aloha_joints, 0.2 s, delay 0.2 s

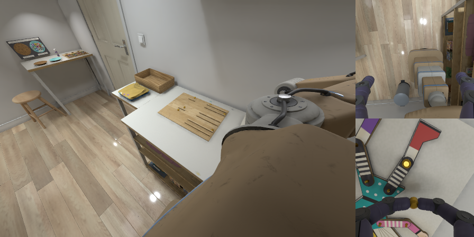R joints 74 131 -109 108 -56 1 40, -3 -616 47, 0 0 -100, 90 43 0, 7, tips 0 -13 129, 0 10 130. L joints 156 -1 -137 81 -58 70 -107, 383 142 410, 0 0 -100, 0 -100 0, 126, tips 0 75 146, 0 -74 147. Torso joints 511. Base. Head -50 45. Camera 69 -65 582, 45 -54 -71, -77 -64 0
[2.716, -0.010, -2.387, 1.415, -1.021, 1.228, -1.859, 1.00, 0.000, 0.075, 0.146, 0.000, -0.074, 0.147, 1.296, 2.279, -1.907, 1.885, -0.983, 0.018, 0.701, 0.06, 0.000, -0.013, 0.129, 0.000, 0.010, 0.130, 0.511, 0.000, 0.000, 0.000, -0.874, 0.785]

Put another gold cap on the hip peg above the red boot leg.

[2.714, -0.011, -2.389, 1.413, -1.020, 1.227, -1.859, 1.00, 0.000, 0.075, 0.146, 0.000, -0.074, 0.147, 1.293, 2.322, -2.003, 1.764, -0.902, 0.081, 0.515, 0.00, 0.000, -0.004, 0.123, 0.000, -0.005, 0.120, 0.511, 0.000, 0.000, 0.000, -0.871, 0.785]
